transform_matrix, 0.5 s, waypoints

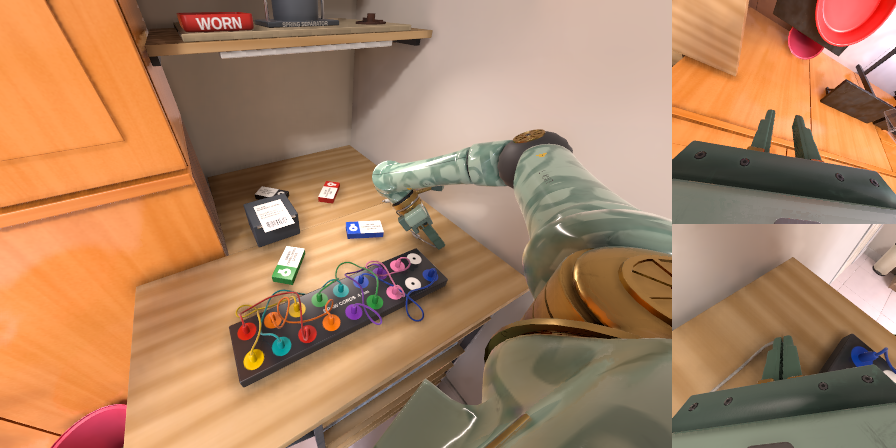R 330 -561 27, -72 -21 -66, -55 76 35, 2. L 486 267 322, 50 0 -87, -1 100 0, 26. Base. Head -42 41. Camera 165 -57 495, 56 -50 -66, -67 -74 0
right matrix: -0.426 -0.548 -0.720 0.330 -0.616 0.759 -0.213 -0.561 0.663 0.353 -0.660 0.027; gripper: 0.002
left matrix: -0.867 -0.005 0.498 0.486 -0.006 1.000 0.000 0.267 -0.498 -0.003 -0.867 0.322; gripper: 0.026
base: 0.000 0.000 0.000
head: -0.733 0.719

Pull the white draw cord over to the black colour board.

right matrix: -0.425 -0.548 -0.720 0.330 -0.616 0.758 -0.213 -0.561 0.663 0.353 -0.660 0.027; gripper: 0.000
left matrix: -0.867 -0.005 0.499 0.486 -0.007 1.000 -0.002 0.267 -0.499 -0.005 -0.867 0.322
